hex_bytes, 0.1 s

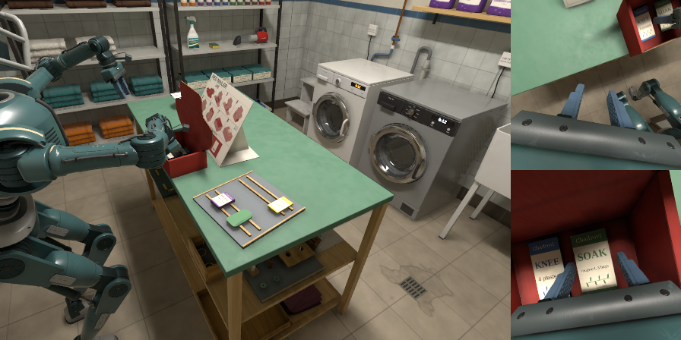R -277 678 1034, 34 91 23, 56 0 -83, 70. L -554 478 1244, 28 96 1, -3 2 -100, 40. Base. Camera 697, 2 57 82, 100 -4 0

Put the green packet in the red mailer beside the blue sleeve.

8758046FF8008008005BE800800800800800800A2F800800800
